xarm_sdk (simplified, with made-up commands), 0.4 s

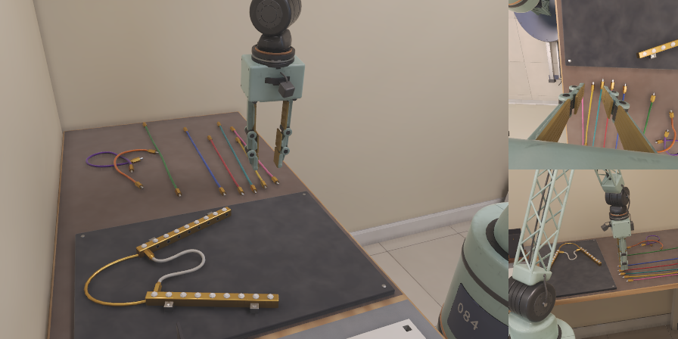R 414 -436 92, -1 -8 -100, 100 -10 0, 46. Base. Camera 751 384 547, -31 -82 -48, -94 34 2
arm.set_servo_cartesian([414.5, -436.1, 91.8, 180.0, 4.5, 84.4])
arm.set_gripper_position(223)
base.move(0.0, 0.0, 0.0)

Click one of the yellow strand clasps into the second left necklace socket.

arm.set_servo_cartesian([411.4, -456.8, 44.6, 180.3, 8.9, 85.2])
arm.set_gripper_position(122)
